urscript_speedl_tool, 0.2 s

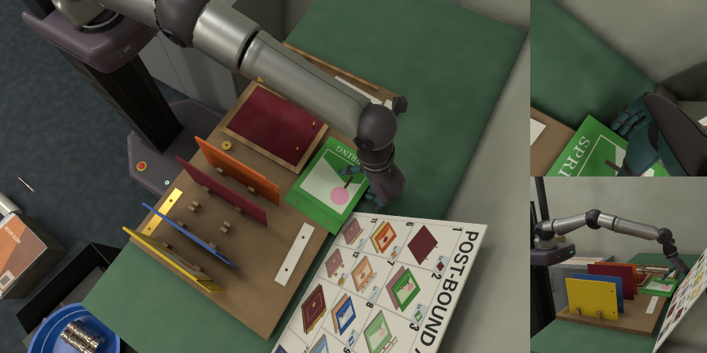R 220 671 223, -20 97 14, 80 24 -55, 66, tips -4 -21 116, 21 60 126, 4 60 125, -12 60 122, -28 89 109. Base. Camera 702, -4 94 34, 100 4 0

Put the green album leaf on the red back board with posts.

speedl(in_tool([0.000, 0.003, 0.008, 0.00, 0.00, 0.00]), a=5)
rq_move(80)
set_thumb([0.000, 0.000, 0.000])
set_index([0.000, 0.000, 0.000])
set_middle([0.000, 0.000, 0.000])
set_ring([0.000, 0.000, 0.000])
set_little([0.000, 0.000, 0.000])
set_base([0.000, 0.000, 0.00])
